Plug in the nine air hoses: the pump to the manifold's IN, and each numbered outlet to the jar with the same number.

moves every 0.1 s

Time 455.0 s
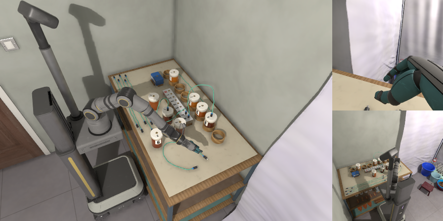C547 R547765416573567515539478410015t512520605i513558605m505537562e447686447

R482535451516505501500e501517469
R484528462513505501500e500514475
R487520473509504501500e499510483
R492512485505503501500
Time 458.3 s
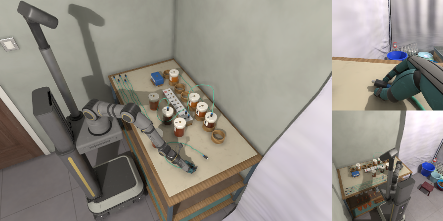C547 R541791403574565519530494405008t516525605i513553606m505537562e452703436

Ri500494500
Rt497505500i501493500
Rt498505499i501493498
Rt498514495i502484494m500500498
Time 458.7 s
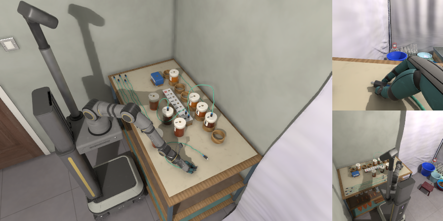C547 R541791403574565518529493405004t516527605i514551607m505537562e452703437

Rt499523490i504476488m500500497
Rt500526488i505473486
Rt501526488i506473486m500500497
R500505502501500501500m500500497
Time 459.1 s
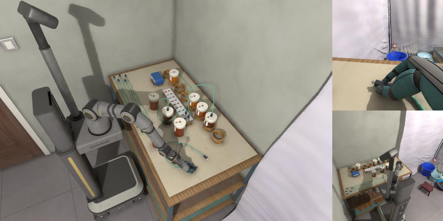C547 R541791402574565518529493405001t516530604i513549606m505537560e452704437

hold
Rm500500497
hold
hold
Rm500500498
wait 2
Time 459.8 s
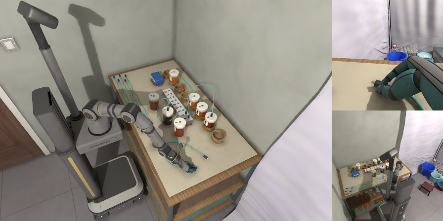C547 R541791402574565518529493405001t516530604i513549606m506537555e452704436

R500500503m500501498
R500494504500499502500
R500481507500498502500
R500466509499497503500t500522491i505476489
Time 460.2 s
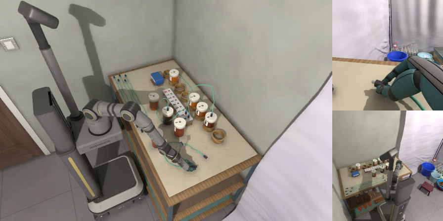C547 R541788404573566519531494405002t516530604i513549606m506538553e452701437

R499453518498495505500t499514495i503483493m500500499
R498448527497492508500t499511496i503486495
R496450538496488510500t499513495i503484494
R495456544494486512500t500516494i503482493
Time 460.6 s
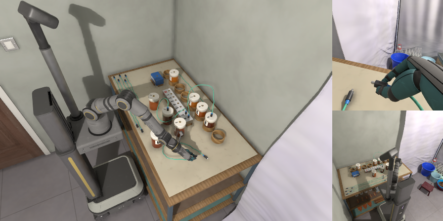C547 R540771414564573523541493409003t515528604i514549606m506538552e447687444

R493462548492484513500t501519493i503480491
R493465549491484514500t501521492i504477490
R492466547491483513500t502524490i505475488
R492467546491483513500t502526489i505473487
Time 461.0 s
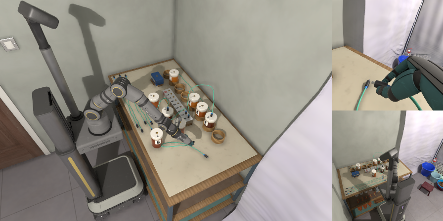C547 R537760430547584526558492419002t515529604i513549606m506538552e440676455

R491468543490483512500
R491470541489484512500
R491473539488484511500
R491477537488484510500t502523490i504476488
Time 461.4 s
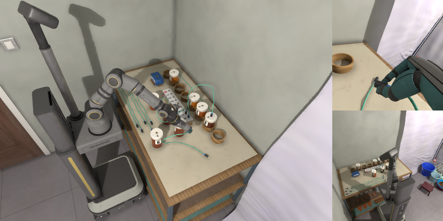C547 R533750444531593521574491434002t515529605i514549606m506538552e433670467

R491483536487484509500t501515494i502483493
R492488534487484509500t501512496i502486495
R493494533486484508500
R494497532486484508500i502487495
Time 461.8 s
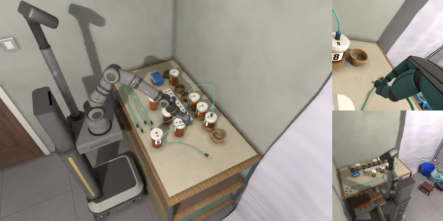C547 R529746456518598511586490451003t515528605i513549606m506538552e429668474

R494498532486484507500
R494496532486484507500
R494492532485485507500
R494489533485485507500
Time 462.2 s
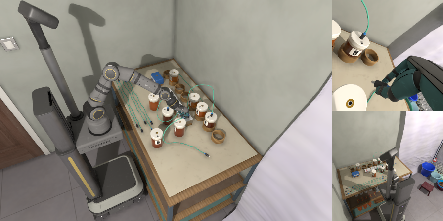C547 R527744466509600496595490470003t515528605i513549606m506538552e426668479

R495487533484485506500
R496487533484485506500
R497488533484485505500
R499488533484486505500
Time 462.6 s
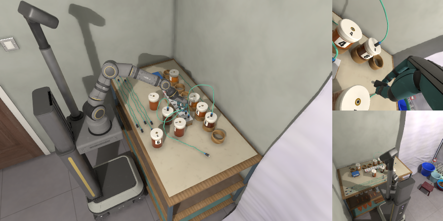C547 R525740477505597478599493489003t516528605i513549606m506538552e423669484

R500488534484485503500
R502488535483485503500
R503489536483485502500
R504489537483485501500
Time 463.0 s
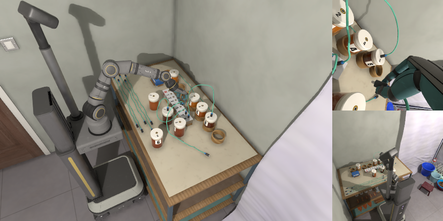C547 R526736489507591460600496508003t516528605i513549606m506538552e422671489

R505489539484485500500
R506489540484485499500
R506492542484485498500
R507496544484485498500
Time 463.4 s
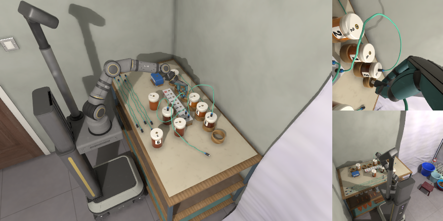C547 R528732503517582445596498527003t516528605i513549606m506538552e422675495

R506509544484485497500
R506524542486486497500
R505543532489489497500
R503555520494493498500
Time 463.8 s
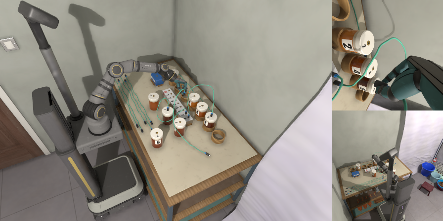C547 R530741516529571436591501541003t516528605i513549606m506538552e424683503

R502563509t500515495i502486495
R501564502
R500558500
R500549499t501518494i503483494
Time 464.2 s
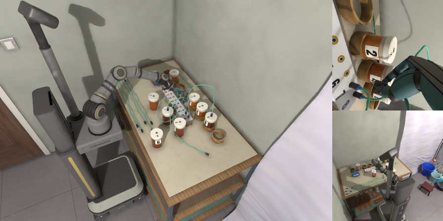C547 R530762518530570435590501543003t516528605i513549606m506538552e426695510

R500536499t500513495i502487495
R500526499t500513496
R500514499
hold
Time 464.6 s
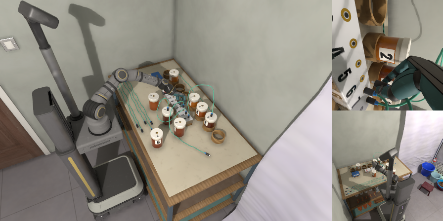C547 R530771518530570435590500543003t516528605i513549606m506538552e426701512

R500501499
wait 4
R501499499
R501499498
hold
hold
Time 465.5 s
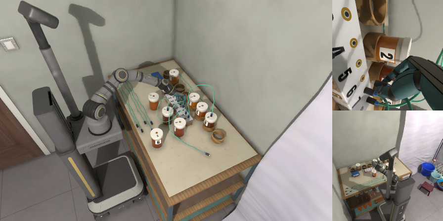C547 R530771517530570436590500543003t516528605i513549606m506538552e427701512

hold
R501504501498500503500
R502509501498500505500
R502513501498500505500
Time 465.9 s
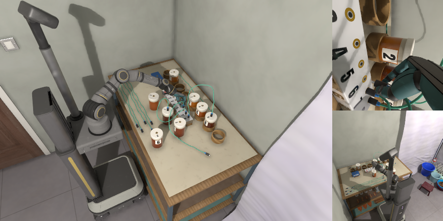C547 R531773518528570434590504543003t516528605i513549606m506538552e428702512

R501513500499500503500
R500510500
R500507499
R501505499
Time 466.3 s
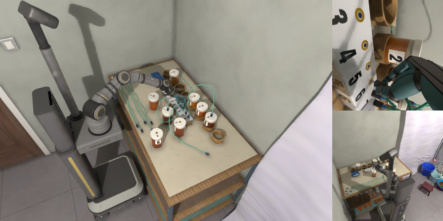C547 R531776518527570434590506543003t516528605i513549606m506538552e430704511

R501504499
R500504500
R500503500
Rt500515495i502486495
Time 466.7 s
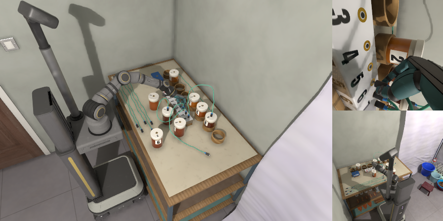C547 R531777518527570434590506543003t516528605i513549606m506538552e430705511

R500502499t500517494i503483494
Rt501520492i504481492
Rt502522491i504478490
Rt502524490i505476489
